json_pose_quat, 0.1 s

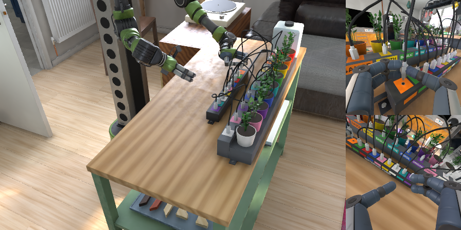R 533 -393 946, 84 22 -50, 45 -79 41, 27, tips 0 -22 129, 12 21 131, -12 21 130. L 645 -102 883, 82 -58 -5, -58 -82 -4, 7, tips 0 13 129, 12 -11 130, -12 -11 130. Base. Camera 1027 -1420 1627, -41 68 -61, 88 47 -6
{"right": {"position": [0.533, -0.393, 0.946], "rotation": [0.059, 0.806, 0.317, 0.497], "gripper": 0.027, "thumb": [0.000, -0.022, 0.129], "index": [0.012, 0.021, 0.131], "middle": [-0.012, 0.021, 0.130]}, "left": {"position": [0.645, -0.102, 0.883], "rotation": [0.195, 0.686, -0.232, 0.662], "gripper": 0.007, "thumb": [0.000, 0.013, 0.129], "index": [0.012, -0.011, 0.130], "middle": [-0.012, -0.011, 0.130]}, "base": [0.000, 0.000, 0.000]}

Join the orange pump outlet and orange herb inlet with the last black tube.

{"right": {"position": [0.533, -0.393, 0.945], "rotation": [0.058, 0.806, 0.316, 0.497], "index": [0.012, 0.022, 0.131], "middle": [-0.012, 0.021, 0.131]}, "left": {"position": [0.646, -0.102, 0.879], "gripper": 0.000, "thumb": [0.000, 0.007, 0.125], "index": [0.012, -0.003, 0.125], "middle": [-0.012, -0.005, 0.127]}}
